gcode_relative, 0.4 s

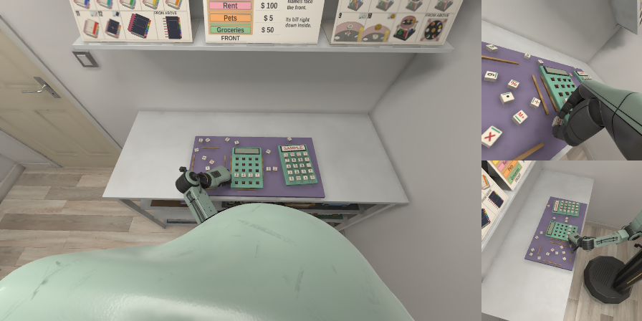R 448 237 905, 7 -5 -100, 83 -55 9, 6, tips 20 38 148, 21 74 150, 8 52 83, -14 48 74. Base. Camera 96 21 1754, 50 16 -85, 31 -95 0

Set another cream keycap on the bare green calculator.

G91 G1 X48.8 Y-7.1 Z25.5 A0.1 B0.3 C-14.2 S0.0
M100 (thumb) -0.8 -2.3 0.9
M100 (middle) 0.1 0.2 -3.7
M100 (ring) 0.0 1.5 -4.4
